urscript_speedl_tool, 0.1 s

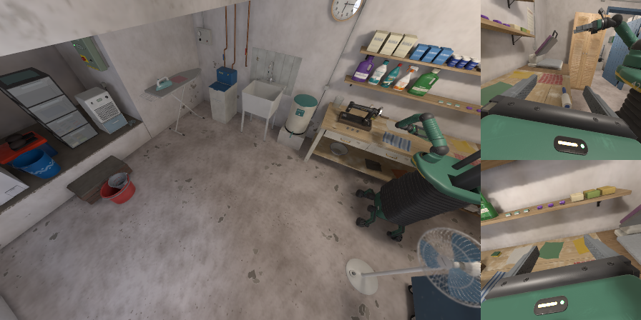R 2445 894 1033, 41 30 86, 90 -1 -43, 107. L 2041 1085 1318, 90 7 -42, -43 13 -89, 110. Base. Camera 2139, 3 77 63, 100 -4 0

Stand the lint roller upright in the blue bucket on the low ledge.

speedl(in_tool([-0.100, -0.020, 0.051, 0.48, -0.10, -0.23]), a=5) # right
rq_move(14) # right
speedl(in_tool([0.000, 0.000, 0.000, 0.00, 0.00, 0.00]), a=5) # left
rq_move(0) # left
set_base([0.000, 0.000, 0.00])
